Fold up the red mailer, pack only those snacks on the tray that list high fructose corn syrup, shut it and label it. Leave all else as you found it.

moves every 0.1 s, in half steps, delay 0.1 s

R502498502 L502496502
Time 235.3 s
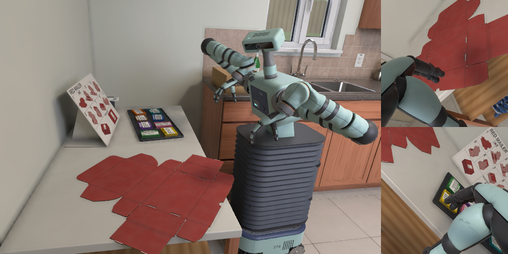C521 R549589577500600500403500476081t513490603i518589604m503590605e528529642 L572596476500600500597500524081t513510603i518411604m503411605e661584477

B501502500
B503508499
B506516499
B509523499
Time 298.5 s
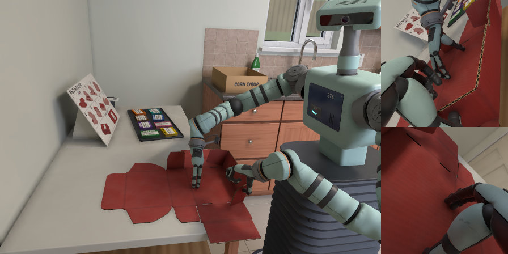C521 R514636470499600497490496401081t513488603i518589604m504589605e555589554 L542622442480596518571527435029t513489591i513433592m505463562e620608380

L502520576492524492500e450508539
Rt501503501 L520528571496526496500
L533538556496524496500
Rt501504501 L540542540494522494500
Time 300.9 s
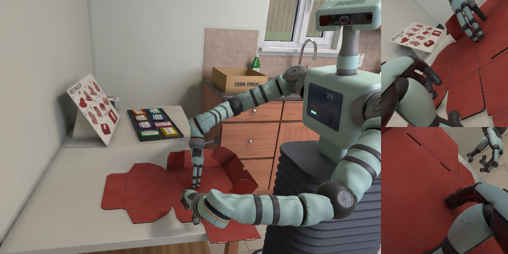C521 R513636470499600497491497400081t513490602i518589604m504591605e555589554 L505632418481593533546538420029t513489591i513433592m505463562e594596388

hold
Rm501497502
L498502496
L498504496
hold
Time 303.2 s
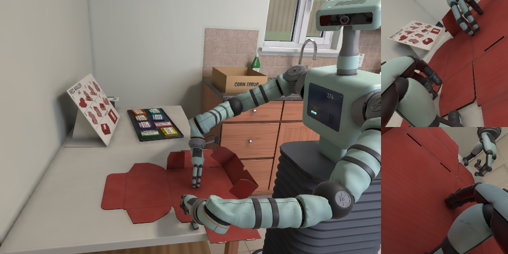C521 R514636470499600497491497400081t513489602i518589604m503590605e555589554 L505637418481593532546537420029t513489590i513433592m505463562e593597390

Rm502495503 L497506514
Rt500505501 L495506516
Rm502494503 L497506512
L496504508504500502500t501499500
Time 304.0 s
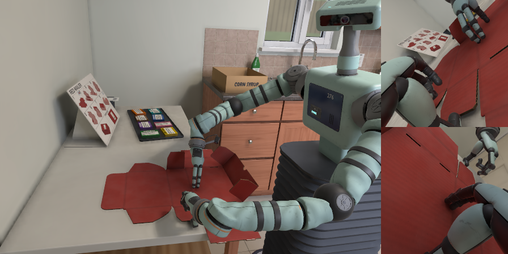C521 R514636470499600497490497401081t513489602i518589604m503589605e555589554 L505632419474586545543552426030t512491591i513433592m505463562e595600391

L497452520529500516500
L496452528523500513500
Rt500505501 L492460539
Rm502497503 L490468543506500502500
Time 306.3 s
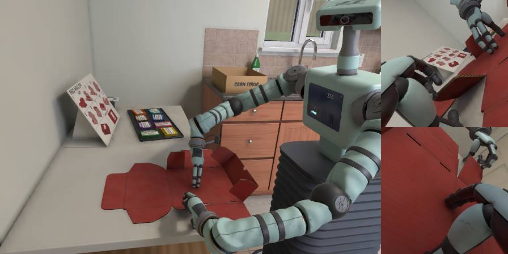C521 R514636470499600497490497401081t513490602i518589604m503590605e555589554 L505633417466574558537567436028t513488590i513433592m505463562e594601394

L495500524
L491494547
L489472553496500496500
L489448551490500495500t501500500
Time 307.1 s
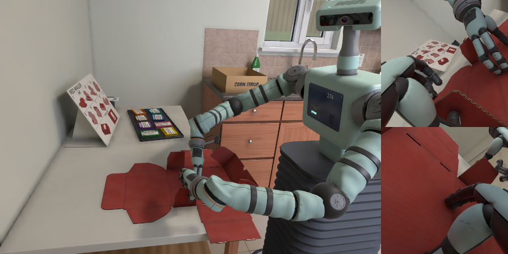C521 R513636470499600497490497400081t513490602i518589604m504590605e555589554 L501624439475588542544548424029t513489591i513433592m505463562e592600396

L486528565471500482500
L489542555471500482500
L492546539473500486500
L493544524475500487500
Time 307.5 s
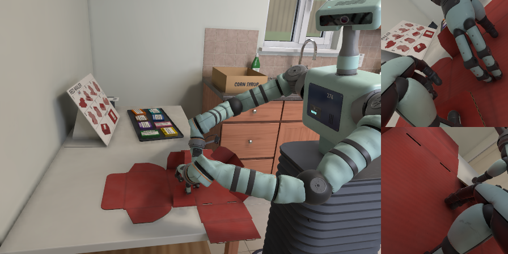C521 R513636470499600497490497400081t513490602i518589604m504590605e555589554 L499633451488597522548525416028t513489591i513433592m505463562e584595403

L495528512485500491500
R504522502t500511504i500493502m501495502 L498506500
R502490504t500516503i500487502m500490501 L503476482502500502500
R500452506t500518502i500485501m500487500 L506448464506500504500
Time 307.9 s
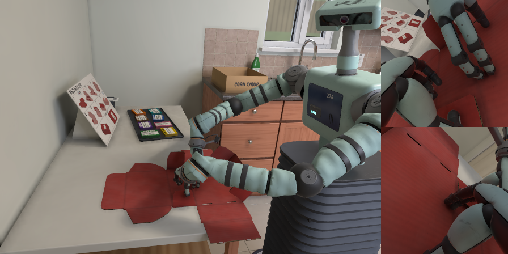C521 R514635471500600499491499400076t513496605i518582606m504588606e555588554 L499634450491598516549518415028t513489591i513433592m505463562e582594404

R493420512t500510500i500489500 L513440445508500506500
R485412525t500505499i500490500m500490500 L518450431508500506500
R474422536500498500500t500507499i500489500m500488500 L518474431
R460436542498496500500t500511500i500490500m500488500 L517492441504502502500
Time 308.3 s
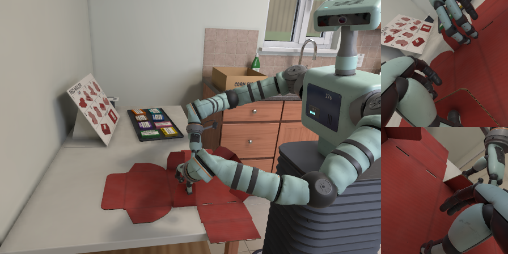C521 R509618475500600500491500400048t513509605i518567606m503572606e551578558 L501625437488597520549524416028t513489591i513433592m505463562e587593393

R445460549496492498500t500509500i500495500m500489500 L518466471506504502500
R435482556494492498500t500503500i500497500m500495500 L524436507506508502500
R433490558492492500500i500498500m500499500 L536446542494510496500
R439492556492492502500t501512497i500490498m500496499 L546472561481508491500
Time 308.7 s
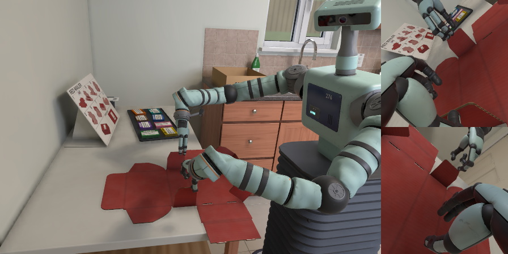C521 R495613487501600495498495400033t513516605i518561606m503563605e550575558 L507615437489597522544524414028t513489591i513433592m505463562e589591388

R464494534496494502500t500502500i500499500m500498500 L531488544486506493500
R491498511i500502500
L504498502
hold
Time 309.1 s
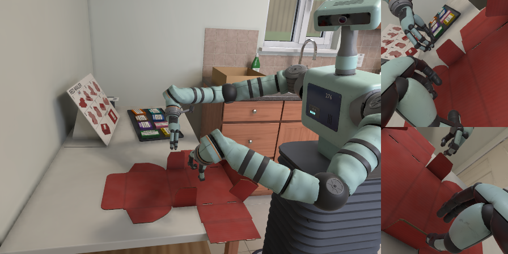C521 R490612491500600493500493400029t513519605i518560605m503561605e549574556 L510614442492598515543517411028t513489591i513433592m505463562e588590388

hold
hold
L504496504
R504498502 L504494506
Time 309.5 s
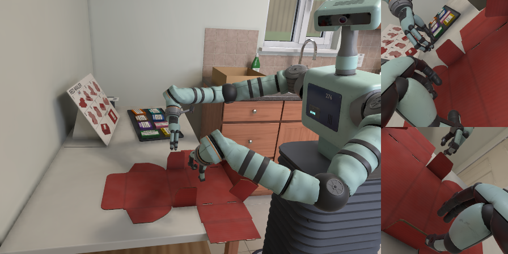C521 R490612491500600493500493400030t513518605i518561605m503561605e549574557 L511614443492598516543517411028t513489591i513433592m505463562e588590388

hold
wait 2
Lt500501501i500499502m500500501
Lt501504506i500494508m500499510
Lt501511512i502487512m499492527
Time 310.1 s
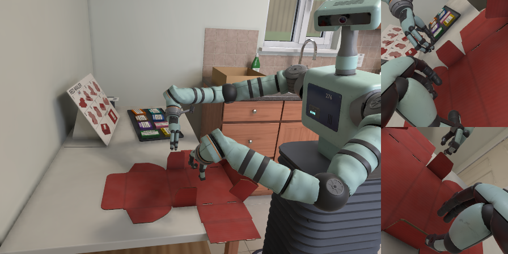C521 R491612491500600493500493400030t513518605i518561605m503561605e549574557 L511614443492598516543517411029t513489591i513432593m505463563e588590388

R502496502 Lt499517511i504484510m498468539
Lt500517506i504488505m499450531
Lt500510501i503495501m500462515
Lt500504500i502497499m500478501
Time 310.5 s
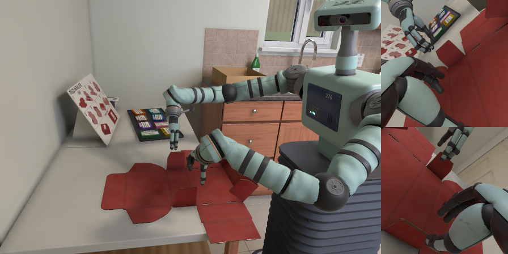C521 R490612491500600493500493400030t513518605i518561605m503561605e549574557 L511614443492598516543517411079t514509603i517413605m504421606e588590388

Lt499502499m500490499
Lt499501500m500493500
Li500499500
hold
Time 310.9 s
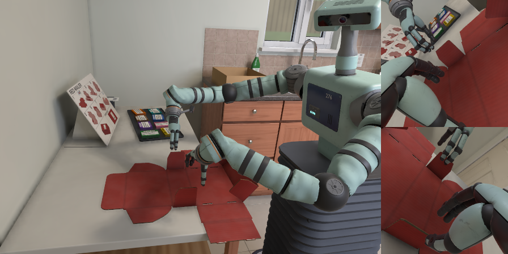C521 R490612491500600493500493400030t513518605i518561605m503561605e549574557 L511614443492598516543517411081t513510603i518411604m504410605e588590388

hold
hold
R504520500 L521506525492488494500t500493501i500507501m500504500
R504542500 L539518550483476489500t500489501i500509501m500509500
R504548502 L543534558481474489500t500492501i500508501m500511500
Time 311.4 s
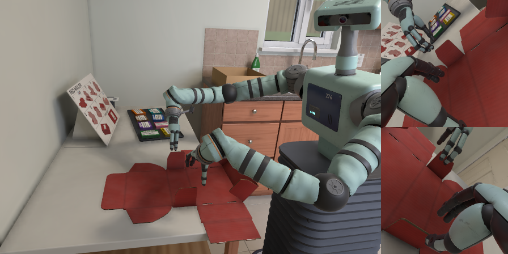C521 R491616491500600493500493400030t513518605i518561605m503561605e550576556 L514616446494599511549512414080t513506604i518415605m504412605e589590388

R504544504 L541550556483476489500t500495500i500506500m500510500
R502526502 L531572544490484493500t500496500i500505500m500505500
L520586531i500502500m500501500
L513574515t500485500i500509500m500504499
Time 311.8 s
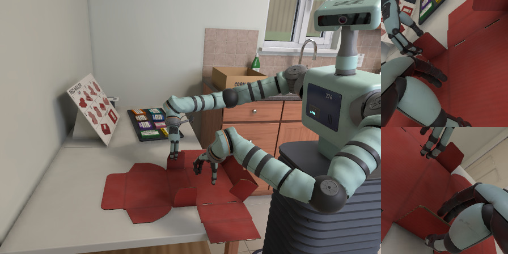C521 R491624491500600493500493400030t513518605i518561605m503561605e550579555 L521630457500600500562500421063t513499605i518423605m504423605e591597393

L506548504t500496500i500503500m500501499
R504496500 L504526500t500502500i500499500m500501500
Rt500506500i500495500m500495500
Li501496500m500500501
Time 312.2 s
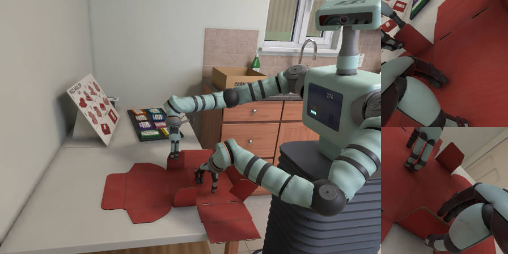C521 R491623491500600493500493400029t513519605i518560605m503561605e550579554 L522636458500600500562500421057t511495604i517427605m503425605e591598394

Rt500506500i500495500m500495500 Lt502502500
Rt500505500i500495500m500494500 Lt502502500i501494500m500499501
Rt500505500i500495500m500495500 Li501494500
Rt500505500i500495500m500494500 Li502493500
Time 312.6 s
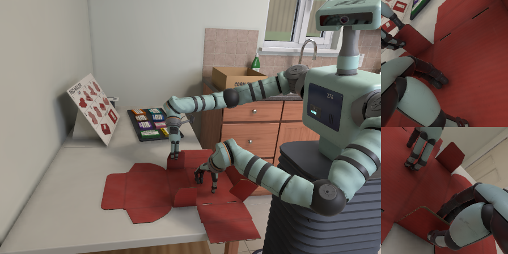C521 R491624491500600493500493400015t513526605i518554605m503553606e550579554 L522636459500600500562501421057t512496604i517428605m504425605e591599394

Rt500505500i500495500m500494500 Li502492500m500498501
Rt500505500i500495500m500494500 Lt502502500
Rt500505500i500494500m500494500 Lt503503501i502492500
Rt500506500i500494500m500494500 Lm499497502
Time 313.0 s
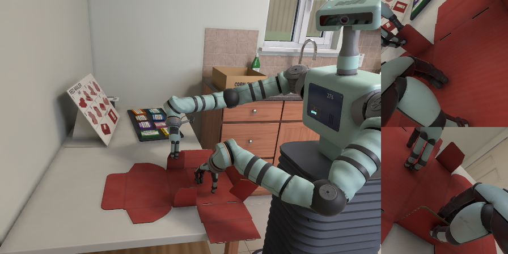C521 R491623491500600493500493400004t513531605i518548606m503547606e550579554 L522636458499600501562501421058t512496604i518426606m504425605e591599394

Rt500503499i500497500m500498499
Rt501516493i499492496m500494496 Li499502500
Rt503528485i499485491m501490493 Lt502497500m500499501
Rt505535479i498480488m501487492 Lt502488500i498508501m500502500
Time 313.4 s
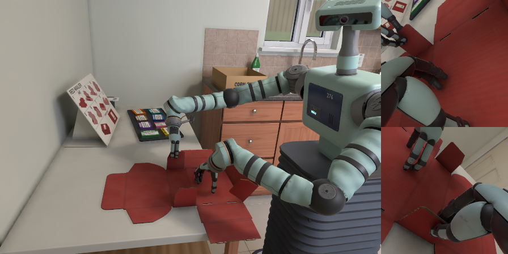C521 R491624492500600493500493400000t513533605i517543605m503546606e550579554 L522635459500600500561500421061t512497605i519421605m503427605e591599394

R506492498500504502500t505533480 Lt502480499i499512501m500505500
R516484499502512504500m500486493 Lm500505500
R532480502504520506500 Lt502483499i499510500m500504500
R550478501504526508500t506532481i498481489m500486492 Lt502486499i499508500m500502500
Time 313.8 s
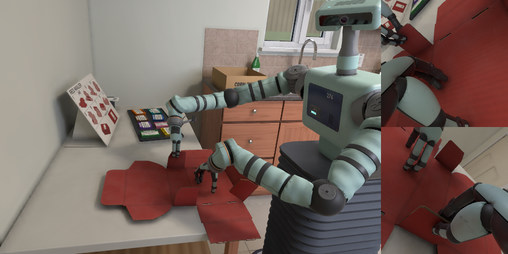C521 R494622491497600495494495400000t512535604i518543604m504546606e552580562 L522636459500600500561500421058t512496605i518422606m503428605e591599394

R562484496504530508500 Lt501489500i499506500m500499500
R566494490504532508500 Lt501492500
R563504484506530508500 Lt501494501i498504501m500497501
R555518477506528506500 Lt500496500i498502500
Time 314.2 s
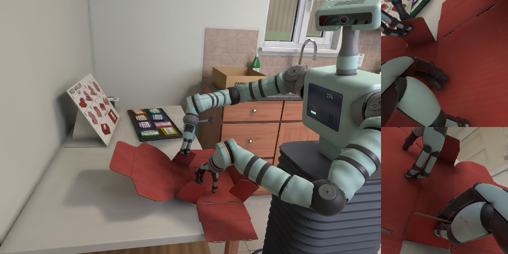C521 R504620491489599500475497403000t508534604i518542604m500546605e556580572 L522636459500600501561500421058t513497604i520424605m504429604e591599394

R543524473506526504500t512532481i498483490m504485492 Lm500497501
R531526476504522502500 Lt500497501i498501500
R519534481504514500500i498480488 Lt500498501m500497501
R511546485504508500500
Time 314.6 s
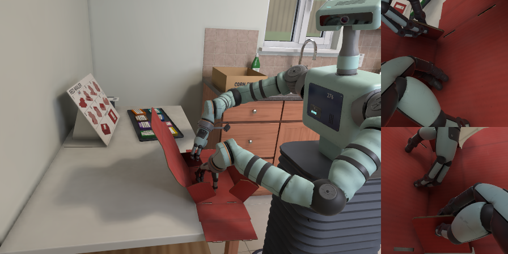C521 R514625487484599507455499411000t509536603i518545605m503545605e558584572 L522636459500600500561500421058t513497604i519424605m504429604e591599394

R506546494t511530482i498477486 Li498500500m500496501
R500534500i498475486m501488494 Lt500499500
Rt506530482m501491496
Rt503531481i498478488m501491496
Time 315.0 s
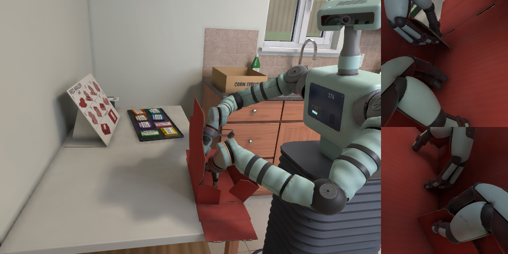C521 R516629485483598508453499412000t514536604i517546605m503542603e559587570 L522636459500600500561500421058t512496604i518423605m504427605e591599395

hold
L502504498498502502500t500501500
L506464506494506508500t500502500i500499500m500496501
L507424516491508515500t500504500i500499500m500495500
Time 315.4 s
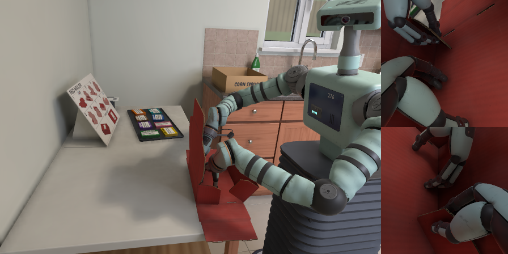C521 R515629485484598508453499412000t515535604i518546605m506543604e559587571 L523635459498600499560500420059t512496604i517423605m503426605e591598393

L507404520489510517500t500504500
L501404522491510519500t500495500i500505500m500505500
L491408525491508521500t500494500i500505500m500505500
L483410525491506523500i500505500m500505500
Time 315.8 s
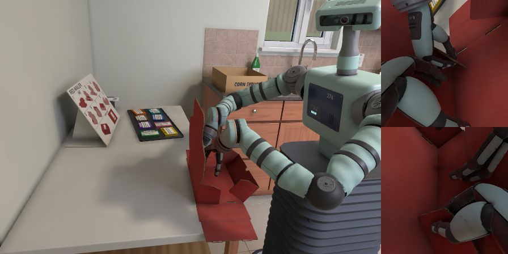C521 R515629485484598508453499412000t515535604i518546605m506543604e559587571 L523615463484598492555502416059t512496604i518425605m504425605e585589392

L477412525493504522500t500496500m500501500
L465422522493504524500t501486500i500509500m500505500
L445440515490502527500t500496500i500503500m500501500
L428468506489500525500t500502500i500499500m500501500
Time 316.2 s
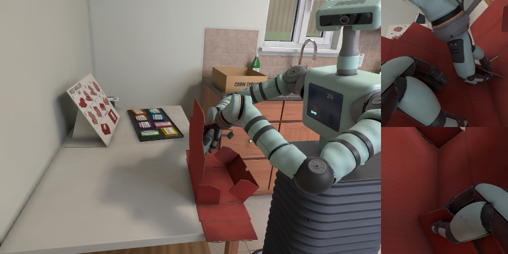C521 R515629485484598508453499412000t515535604i518546605m506543604e559587571 L516597468466593486551506414043t513487605i518432605m504430605e578580397

L418500497489500521500i500497500
L432514494493500514500
L466510496m499497501
L513502487500502506500t500498500i500501500m499500501
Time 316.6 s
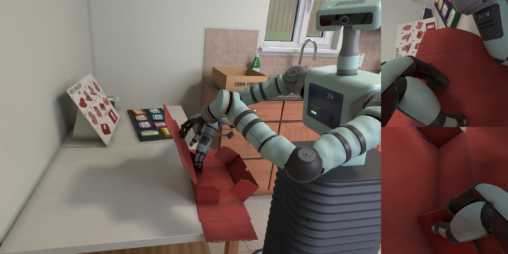C521 R515629485484598508453499412000t514535604i518546605m506543604e559586571 L502595468455587481550507414048t513491605i518430605m504432605e575579401

L561498472503504510500t501490499i500505500m499502500e539534450
L584502455505506510500t501483498i500511499m500506499
L585510441506506508500t501478496i500514498m500508499
L570516428504504504500t499506501i500498500m500499501
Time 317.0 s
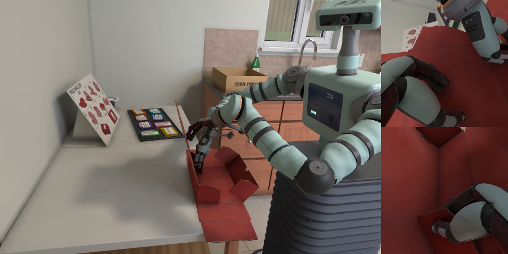C521 R515629485484598508453499412000t515535604i518546605m506543604e559586571 L514596460448584484546513412031t513479603i518437605m504435605e586586388

L553524417504502500500m500496501
L541528411
L537528410502498498500
L535530408502498498500
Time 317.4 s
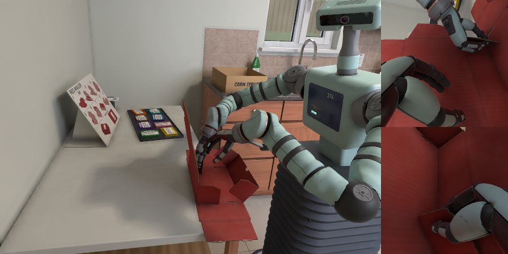C521 R515629485484598508453499412000t515535604i518546605m506543604e559586571 L525601442446583487545516412042t512487605i518433605m504432605e604588371

L535532408502498498500i500499500e589494445
L539534414502500502500
L541538415502502508500
L546544421503502516500
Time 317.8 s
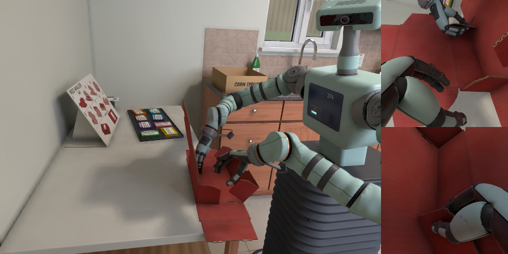C521 R515629485484598508453499412000t515535604i518546605m506543604e559587571 L532607424446583489546518413044t512489605i518433605m504432605e620587362

L552552429503504522500
L554556437504506526500
L553556449504508530500
L554556457502506532500
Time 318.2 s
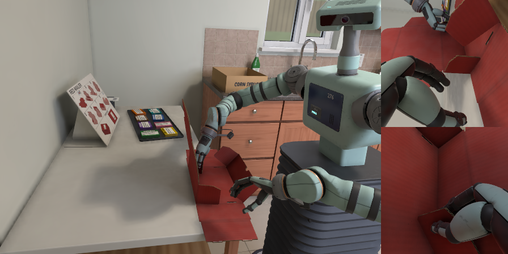C521 R515629485484598508453499412000t515535604i518546605m506543604e559587571 L543618408433574493539527412044t512489605i518432605m504432605e644582356

L558558459502502534500e517432481
L564558470504500534500e530488498
L570560492504502534500
L558568503504498536500
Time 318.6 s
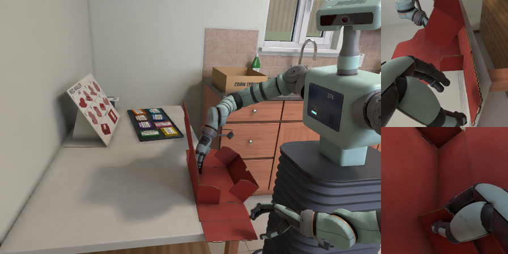C521 R515629485484598508453499412000t515535604i518546605m506543604e559587571 L558632399415552497527539412044t512489605i518432605m504432605e653573353

L530584504506496534500
L508582506505496526500
L500546506503498512500
hold
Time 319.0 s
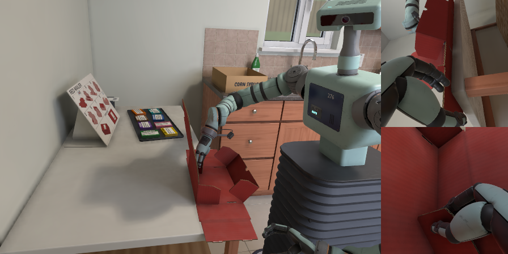C521 R515629485484598508453499412000t515535604i518546605m506543604e559587571 L564648400405532497519547414044t512489605i518432605m504432605e655590361

hold
hold
hold
hold
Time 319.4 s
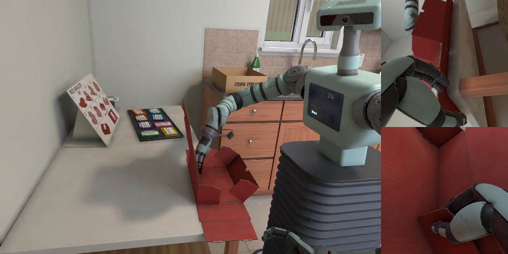C521 R515629485484598508453499412000t515535604i518546605m506543604e559587571 L564648400405532496519547414044t512489605i518432605m504432605e655590361

L496498500
hold
L496498502
hold
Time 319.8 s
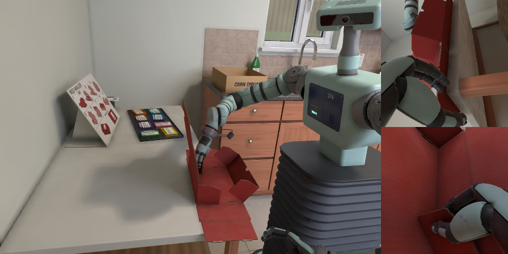C521 R515629485484598508453499412000t515535604i518546605m506543604e559587571 L564648400405532496519547414044t512489605i518432605m504432605e655590361

hold
L490506503502496508500
L476512501505492514500
L452506497503494510500
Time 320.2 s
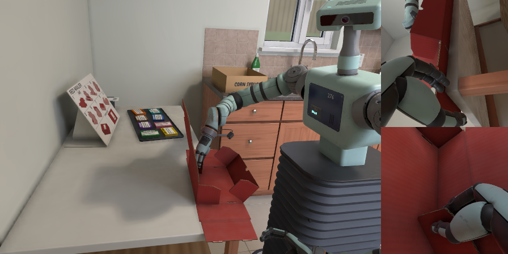C521 R515629485484598508453499412000t515535604i518546605m506543604e559587571 L561649400404527494519550415044t512489605i518432605m504432605e654595363

L434496494504498502500t500503500i500498500m500498500
L456478495514502491500i500497500
L492462494523504481500i500498500
L506442498529504476500t500504500i500496500m500495500e502440464
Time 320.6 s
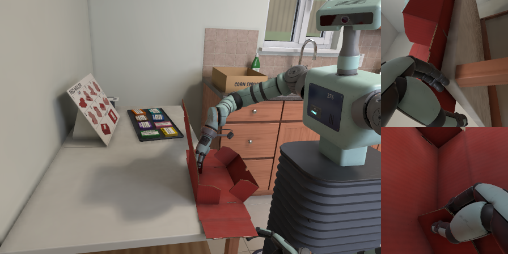C521 R515629485484598508453499412000t515535604i518546605m506543604e559587571 L553646398405532498521557420048t512491605i518430605m504431605e648593362

L506428506531502476500i500497500e502434464
L503424518531502478500t500505500i500495500m499492500
L502426530531504478500i500497500
L502430542531506478500t500506500i500495500m499491499
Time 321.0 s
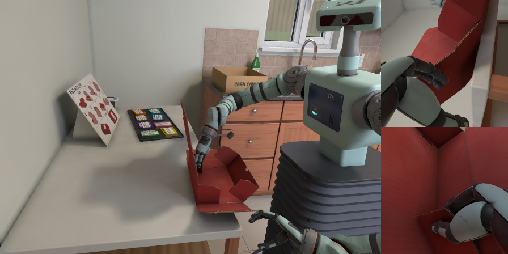C521 R515629485484598508453499412000t515535604i518546605m506543604e559587571 L554630402413548509531569435058t512496605i518425605m503424606e649580355

L501438552531504478500t500504500
L500448562531504478500t500506500i500495500m500491499
L500454570531504478500i500496500m500493499
L500466574531504478500t501505499i500495500m500492499e488516505
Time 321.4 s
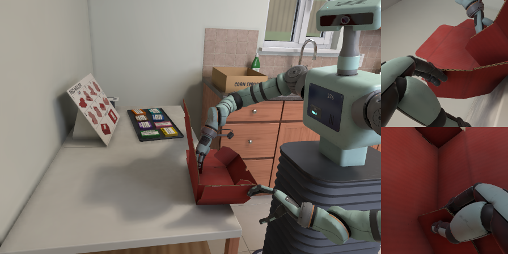C521 R515629485484598508453499412000t515535604i518546605m506543604e559587571 L555619415423558524543577452072t512502605i518421605m503415604e649577354

L500478576531504478500t501504500i500494500m500498501
L502488576531506478500t500505499i500493499
L502496572529506478500t500503500i501494499
L503500550525504481500t500503499i501493498m501500500
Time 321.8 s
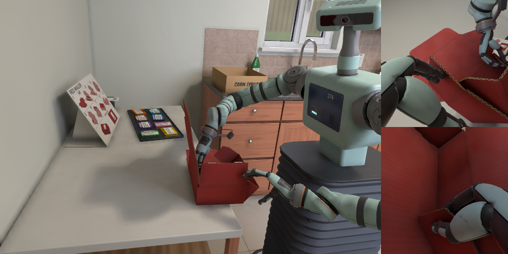C521 R515629485484598508453499412000t515535604i518546605m506543604e559587571 L556617432434563541554578468081t513507604i517414605m503413605e645584357

L503502524521502485500
L505502514519504485500t500502499i501495498m500498500
L505502514519502487500
L505504520514494493500t500501500i502498499
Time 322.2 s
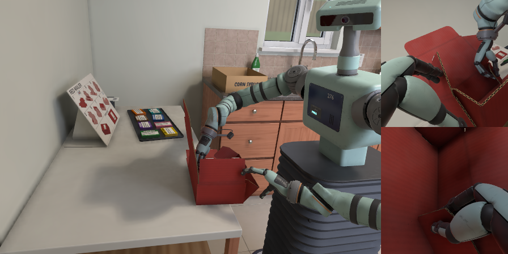C521 R515629485484598508453499412000t515535604i518546605m506543604e559587571 L557618436442562552563575480081t513510603i516409603m503411605e645587358

L506504528506486500500m500499500
L502504532504484502500i503499500
L496504530502488500500t500498501i502502501m500502500
L479496525493498488500t500494501i501504501m500502500
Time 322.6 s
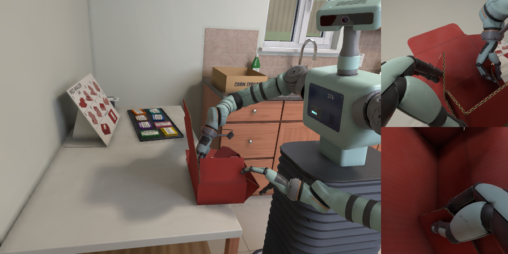C521 R515629485484598508453499412000t515535604i518546605m506543604e559587571 L558618442437560549564576491081t513510603i517409604m503411605e644594362

L465490520487508477500t500486503i501509503m500504501
L463490512482512473500t500478504i501515504m500507501
L466492508480510473500t501487503i501509503m500504501
L468494506480510473500t500492501i500506501m500503500
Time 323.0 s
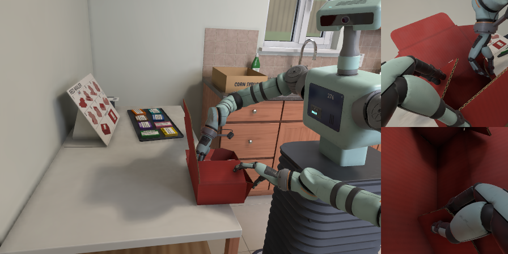C521 R515629485484598508453499412000t515535604i518546605m506543604e559587571 L551617445451575546576562479062t513494607i518421607m503417606e626581358

L468494506480510473500t500496500i500503500m500502499
L472498504481508477500t500495500e426420504
L480502501483508483500t500493500i500501500m500502500e440428507
L486500501489506489500t500492499i499501500m500502500
